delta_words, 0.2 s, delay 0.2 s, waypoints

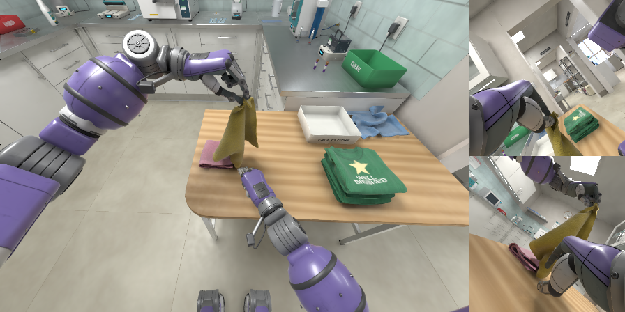R 28 465 270, -24 72 65, -33 -69 64, 17, tips 15 24 124, 15 69 125, 7 43 75, -10 40 66. L 17 206 342, 67 74 -6, -74 67 7, 0, tips 18 -41 123, 16 -57 125, 6 -45 63, -11 -43 56. Base. Head 0 52. Camera 1309, 0 78 62, 100 0 0

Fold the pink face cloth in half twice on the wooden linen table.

R right 0 open 1t500500500i500500500m500500500r500500500 L right 0 tipaway 0t500485494i503518493m500501500r500500500 B500500500
